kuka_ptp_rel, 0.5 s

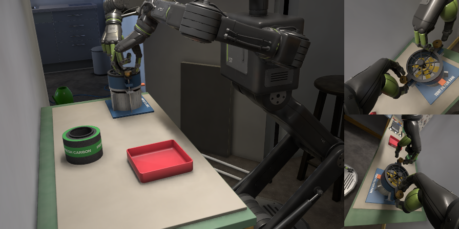R joints 114 58 -102 93 126 -69 -40, 479 -232 170, -2 -1 -100, 32 95 -1, 29, tips 15 25 124, 24 69 125, 6 69 125, -9 40 61, -21 39 55. L joints 110 11 -91 98 75 -79 75, 472 -72 173, 0 0 -100, -97 25 0, 30, tips 15 -24 124, 24 -69 125, 6 -69 125, -9 -40 63, -21 -39 57. Torso joints 334. Base. Camera 672 1103 486, -26 -89 -38, -95 30 -4

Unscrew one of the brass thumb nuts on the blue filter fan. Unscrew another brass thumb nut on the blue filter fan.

R: PTP_REL {A1 14.55, A2 1.39, A3 -13.24, A4 18.80, A5 -33.28, A6 7.10, A7 70.11}
R: GRIP(30.2)
R: SET_thumb({thumb_x 0.3, thumb_y -1.0, thumb_z 0.0})
R: SET_middle({middle_x 0.0, middle_y 1.1, middle_z 0.0})
R: SET_ring({ring_x 0.1, ring_y -0.5, ring_z 1.6})
R: SET_little({little_x -0.5, little_y -0.3, little_z 3.4})
L: PTP_REL {A1 -10.07, A2 5.71, A3 9.25, A4 -8.12, A5 19.62, A6 12.40, A7 -63.21}
L: SET_index({index_x 0.0, index_y -0.9, index_z 0.0})
L: SET_ring({ring_x 0.0, ring_y 0.1, ring_z 2.1})
L: SET_little({little_x -0.3, little_y 0.0, little_z 1.2})
